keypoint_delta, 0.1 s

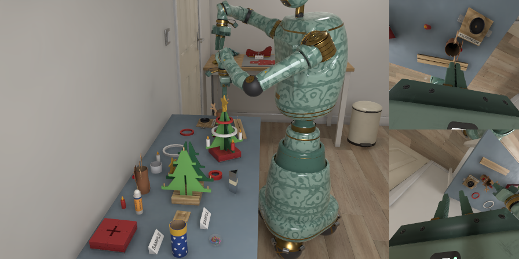R 122 361 1942, -14 99 -9, 58 1 -82, 24. L 133 563 1685, 0 100 1, 1 -1 100, 2. Base. Camera 1484, -2 40 92, 100 4 0

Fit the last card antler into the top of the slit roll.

R500500500 L503505495498501495497501504 B500500500
